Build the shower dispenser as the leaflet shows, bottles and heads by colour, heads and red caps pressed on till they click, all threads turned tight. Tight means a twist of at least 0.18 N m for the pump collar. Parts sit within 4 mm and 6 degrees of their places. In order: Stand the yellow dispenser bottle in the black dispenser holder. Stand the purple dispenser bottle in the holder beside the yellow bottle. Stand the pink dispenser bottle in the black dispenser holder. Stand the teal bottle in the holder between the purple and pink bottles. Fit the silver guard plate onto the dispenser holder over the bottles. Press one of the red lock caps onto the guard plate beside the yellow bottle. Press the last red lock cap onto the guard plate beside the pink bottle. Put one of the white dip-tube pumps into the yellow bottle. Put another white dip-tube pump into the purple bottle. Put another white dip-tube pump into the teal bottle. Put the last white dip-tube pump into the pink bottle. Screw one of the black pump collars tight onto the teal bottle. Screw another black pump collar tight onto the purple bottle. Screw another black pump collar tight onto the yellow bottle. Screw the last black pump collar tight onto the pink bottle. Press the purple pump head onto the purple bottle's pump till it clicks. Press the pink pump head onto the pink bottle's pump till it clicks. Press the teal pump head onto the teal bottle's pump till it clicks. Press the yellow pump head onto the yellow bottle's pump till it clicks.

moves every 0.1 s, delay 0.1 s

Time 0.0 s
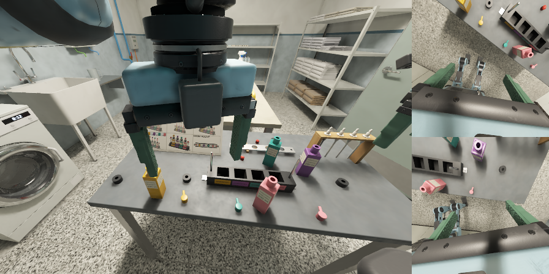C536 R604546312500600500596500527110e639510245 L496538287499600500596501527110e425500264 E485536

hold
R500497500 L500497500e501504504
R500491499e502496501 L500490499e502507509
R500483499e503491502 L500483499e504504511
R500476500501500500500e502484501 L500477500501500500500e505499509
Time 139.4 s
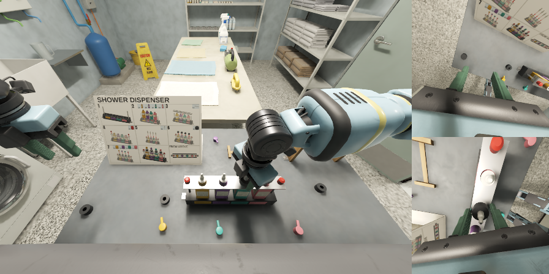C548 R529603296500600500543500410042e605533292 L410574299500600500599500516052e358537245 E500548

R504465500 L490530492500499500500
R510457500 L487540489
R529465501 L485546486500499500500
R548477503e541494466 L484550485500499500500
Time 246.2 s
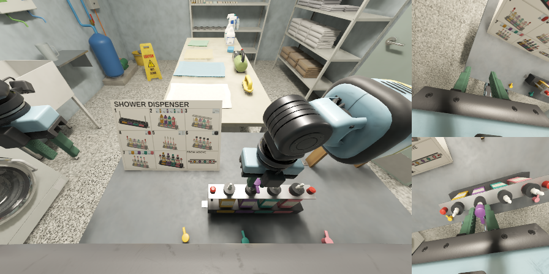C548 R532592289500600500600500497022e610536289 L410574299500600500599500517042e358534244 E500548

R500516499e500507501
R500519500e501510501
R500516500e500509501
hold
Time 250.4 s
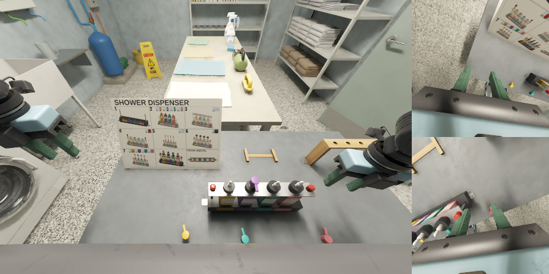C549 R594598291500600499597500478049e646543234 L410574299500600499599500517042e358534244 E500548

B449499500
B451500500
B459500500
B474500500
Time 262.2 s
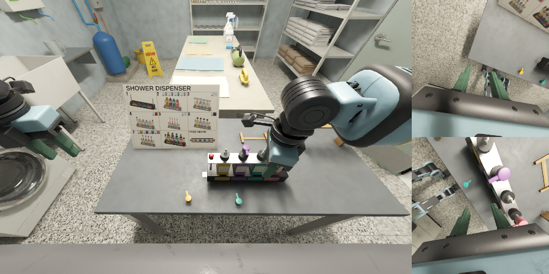C548 R541591301500600500534499594049e617533284 L410574299500600500599500517042e358534244 E500548

R482520486501544501500e487505511
R482524486501544500500e485509513
R482528486500544500500
R485536489500536501500
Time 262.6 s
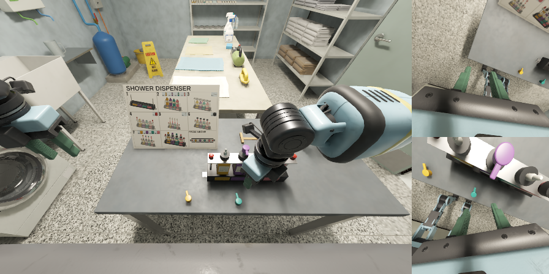C548 R533600294500600500585499553049e610536289 L410574299500600500599500517042e358534244 E500548

R492544494500521501500
R497545497500509500500
R499538499e496521502
R500528501e497513501
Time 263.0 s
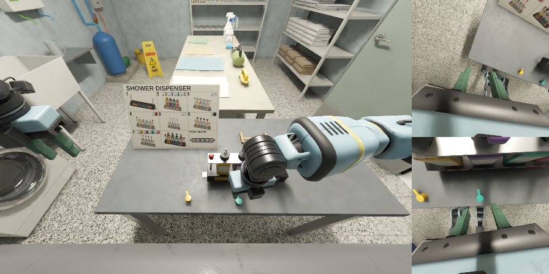C548 R529618291500600500598500519049e605547293 L410574299500600500599500517042e358534244 E500548

R500518500
R501509500
R500503500
R500501500
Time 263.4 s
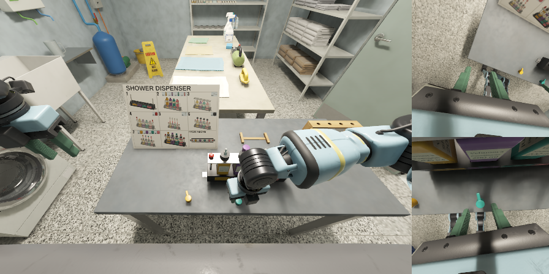C548 R529627291500600500598500519049e604551293 L410573299500600500599500517042e358534244 E500548

hold
hold
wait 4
R500508500500500500497
R500516500500500500491
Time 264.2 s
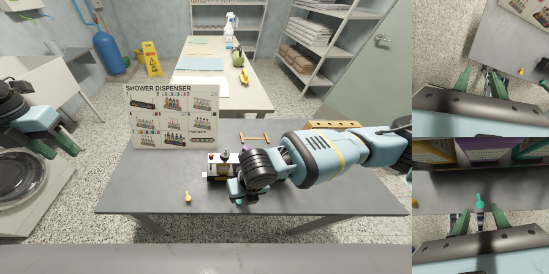C548 R529627291500600500598500519049e604552293 L410573299500600500599500517042e358534244 E500548

R500520500
R500520500500499500500
R500516500
R500511500
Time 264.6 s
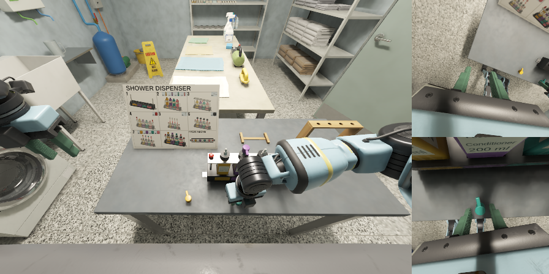C548 R529636290500600500598500520040e603557293 L410573299500600500599500517042e358534244 E500548

hold
R500501500500500500497
R500500500500500500461
hold
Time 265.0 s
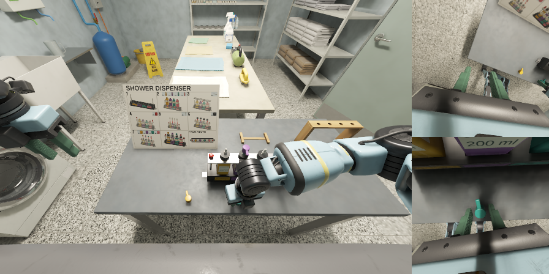C548 R529638291500600500598500520030e603558293 L410573299500600500599500517042e358534244 E500548

hold
hold
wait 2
R500490500
R500477500e502484502
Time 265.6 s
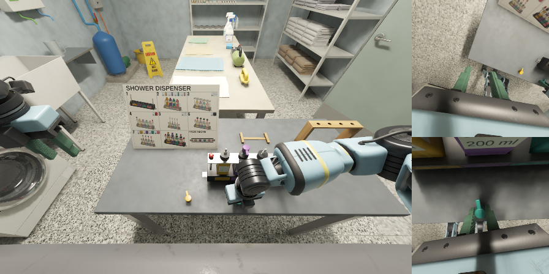C548 R529637290500600500598500520022e603558293 L410573299500600500599500517042e358534244 E500548

R500462500e504475502
R499451500e505470501
R500444501500497500500e505465499
R502442502500492500500
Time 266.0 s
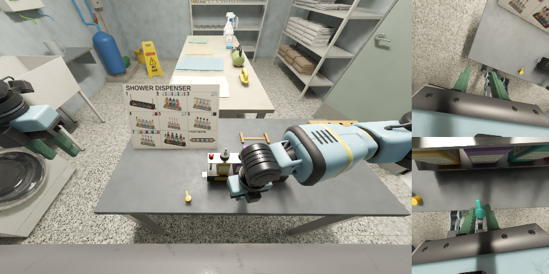C548 R529619291500600500598500520022e604548293 L410573299500600500599500517042e358534244 E500548

R505450507499478500500
R508461512499463499500
R510471515499457499500
R510477515500456500500
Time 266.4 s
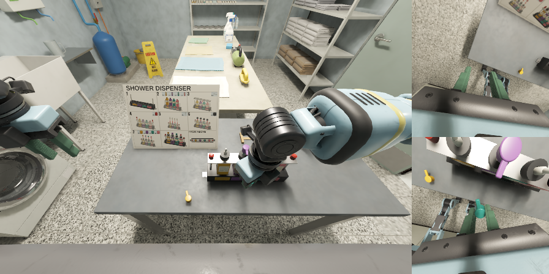C548 R532599295500600500582500558022e608536291 L410573299500600500599500517042e358534244 E500548

R510479515500455500500e510489492
R510478515500455499500
R510478515499455499500
R510480515499455500500
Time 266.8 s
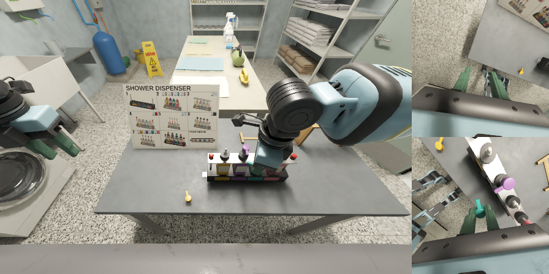C548 R536589301500600500528500596022e612531287 L410573299500600500599500517042e358534244 E500548

R511483515500455500500
R511486515500455500500e506497495
R510492515500455500500e503499497
R509498515500455500500e503503498
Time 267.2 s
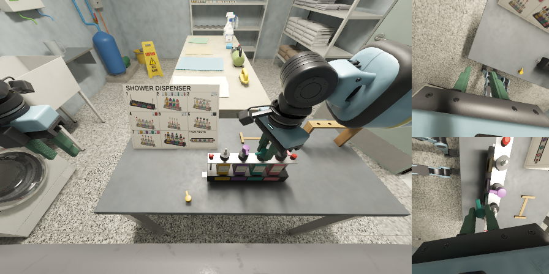C548 R541582308500600500461500592022e615531285 L410573299500600500599500517042e358534244 E500548

R510501515500455499500e503507499
R511500515500456499500e504505498
R510501514500458500500e503504498
R508502513500461500500e502504499
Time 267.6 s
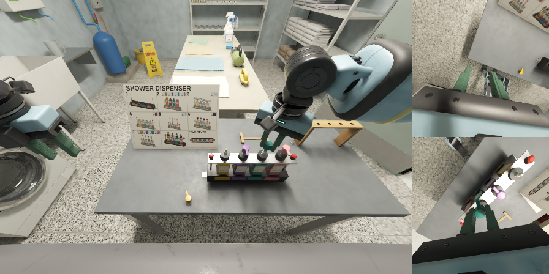C548 R545582315500600500412500548022e616533285 L410574299500600500599500517042e358534244 E500548

R507505511500467500500e501506500
R506508509500475500500e501506500
R504511505500484500500
R502511502500493500500
